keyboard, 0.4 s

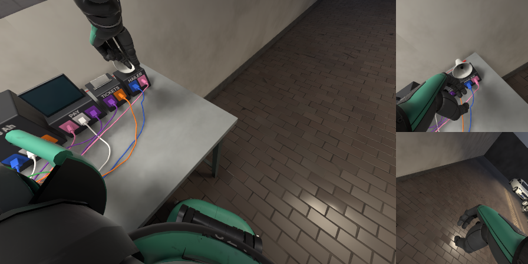R 469 23 68, -1 100 1, 59 0 81, 24, tips 15 27 124, 24 66 125, 6 66 125, -10 40 66, -21 39 59. L -207 206 379, 7 100 7, 74 0 -67, 18, tips 14 -30 124, 23 -64 125, 6 -64 125, -10 -40 66, -22 -39 59. Base. Head 21 46. Camera 383, -7 84 54, 100 8 0

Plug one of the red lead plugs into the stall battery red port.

R> a1 r34 s3 L> a2 r34 s1 x1
